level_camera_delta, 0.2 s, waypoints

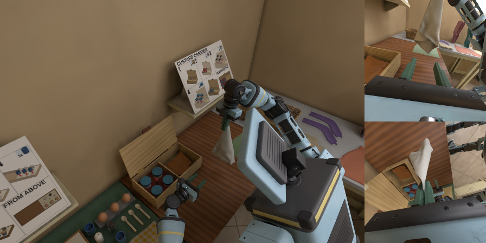R 204 741 823, -12 98 -13, 64 -2 -77, 2. L 91 975 698, 66 11 74, 75 0 -67, 45. Base. Camera 1141, 0 65 76, 100 0 0

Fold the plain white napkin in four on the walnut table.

R500500500500500500498 L500500500 B500500500
